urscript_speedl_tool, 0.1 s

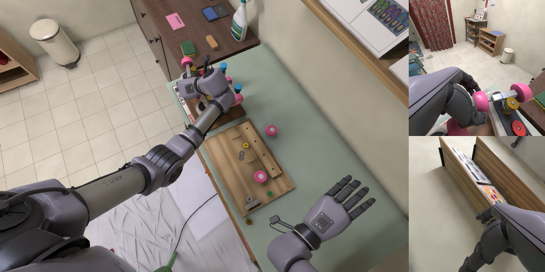R 369 570 44, 82 44 37, 18 -80 57, 96, tips 15 -12 123, 26 105 124, 5 106 125, -16 106 122, -40 102 103. L -62 710 510, 5 80 59, 97 -18 15, 43, tips 15 -17 124, 23 -76 125, 5 -76 125, -12 -43 55, -28 -40 51. Base. Head 33 69. Camera 869, 0 93 36, 100 0 0

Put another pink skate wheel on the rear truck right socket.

speedl(in_tool([0.000, 0.000, 0.000, 0.00, 0.00, 0.00]), a=5) # right
rq_move(0) # right
set_thumb([0.000, 0.000, 0.000]) # right
set_index([0.000, 0.000, 0.000]) # right
set_middle([0.000, 0.000, 0.000]) # right
set_ring([0.000, 0.000, 0.000]) # right
set_little([0.000, 0.000, 0.000]) # right
speedl(in_tool([0.019, -0.002, 0.015, 0.00, 0.00, 0.00]), a=5) # left
rq_move(179) # left
set_thumb([0.000, 0.000, 0.000]) # left
set_index([0.000, 0.000, 0.000]) # left
set_middle([0.000, 0.000, 0.000]) # left
set_ring([0.000, 0.000, 0.000]) # left
set_little([0.000, 0.000, 0.000]) # left
set_base([0.000, 0.000, 0.00])
set_head([0.00, 0.00])
